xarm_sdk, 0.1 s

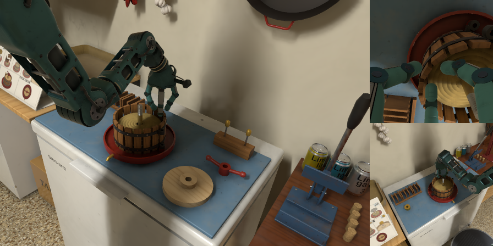R 542 -40 134, 0 0 -100, -84 54 0, 32, tips 0 -24 152, 21 12 153, -21 12 153. Base. Camera -188 -418 611, 78 30 -54, 41 -91 8
arm.set_servo_cartesian([541.7, -40.1, 133.7, -179.9, 0.2, -122.9])
arm.set_gripper_position(181)
arm.move_thumb(0.0, -24.0, 152.3)
arm.move_index(20.6, 11.9, 152.7)
arm.move_middle(-21.2, 12.2, 152.7)
base.move(0.0, 0.0, 0.0)

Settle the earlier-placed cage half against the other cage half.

arm.set_servo_cartesian([541.7, -40.1, 117.6, -179.8, 0.2, -122.9])
arm.set_gripper_position(117)
arm.move_thumb(0.0, -19.2, 152.3)
arm.move_index(15.6, 8.9, 152.6)
arm.move_middle(-16.2, 9.2, 152.7)
base.move(-0.1, 0.0, 0.0)
